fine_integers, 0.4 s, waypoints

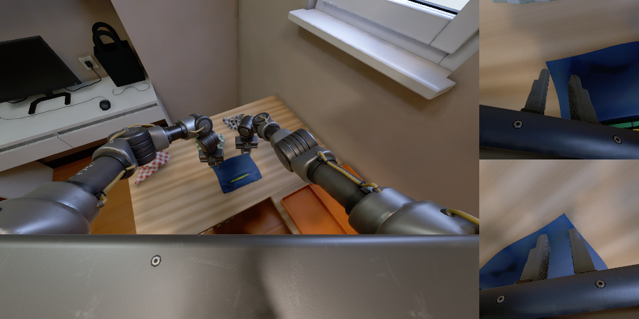R 613 -34 30, 0 0 -100, 4 -100 0, 26. L 535 132 30, 0 0 -100, 5 -100 0, 25. Base. Head 0 58. Camera 119 1 759, 53 0 -85, 0 -100 0
61350,-3395,3043,-31392,-688,60,2585,53503,13216,3039,31405,759,-56,2519,0,0,0,1,10136

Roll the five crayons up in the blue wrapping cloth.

62714,-3006,1814,-30540,-7335,-52,2585,54799,13640,1875,30552,7356,-24,2519,5,-1,-5,-4,10135
